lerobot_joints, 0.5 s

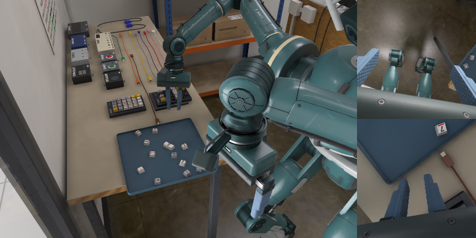R joints 25 120 -42 117 127 -54 127, 326 -438 858, 21 26 -94, 78 -63 0, 24. L joints 125 13 -102 71 -57 98 -123, 479 41 1047, 0 0 -100, 0 -100 0, 110. Torso joints 254. Base. Camera 714 264 1465, -38 -67 -64, -85 53 -4
{"right_j1.pos": 25.4, "right_j2.pos": 120.0, "right_j3.pos": -42.1, "right_j4.pos": 117.3, "right_j5.pos": 126.6, "right_j6.pos": -53.9, "right_j7.pos": 126.6, "right_grip.pos": 22, "left_j1.pos": 124.9, "left_j2.pos": 12.9, "left_j3.pos": -101.6, "left_j4.pos": 70.9, "left_j5.pos": -57.0, "left_j6.pos": 98.3, "left_j7.pos": -123.0, "left_grip.pos": 100, "t1.pos": 253.8, "forward.pos": 0.0, "left.pos": 0.0, "turn_left.pos": 0.0}

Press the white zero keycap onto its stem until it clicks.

{"right_j1.pos": 16.9, "right_j2.pos": 106.9, "right_j3.pos": -24.3, "right_j4.pos": 113.2, "right_j5.pos": 120.4, "right_j6.pos": -66.8, "right_j7.pos": 119.9, "right_grip.pos": 22, "left_j1.pos": 124.9, "left_j2.pos": 13.0, "left_j3.pos": -101.6, "left_j4.pos": 70.9, "left_j5.pos": -57.0, "left_j6.pos": 98.3, "left_j7.pos": -123.0, "left_grip.pos": 100, "t1.pos": 253.7, "forward.pos": -0.1, "left.pos": 0.0, "turn_left.pos": 0.0}
